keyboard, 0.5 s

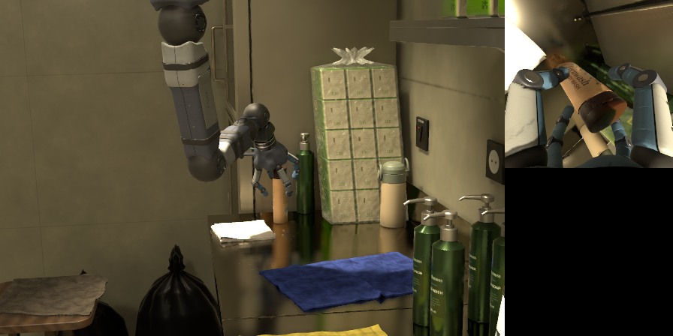R 69 453 2030, 25 85 46, 87 -41 28, 84, tips 0 -50 147, 50 0 147, 0 50 147, -49 0 146. Base. Camera 1369, 0 20 98, 100 3 0

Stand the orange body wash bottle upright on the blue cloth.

> a1 x9 thumb 0 5 0 index -5 0 0 middle 0 -5 0 ring 6 0 0
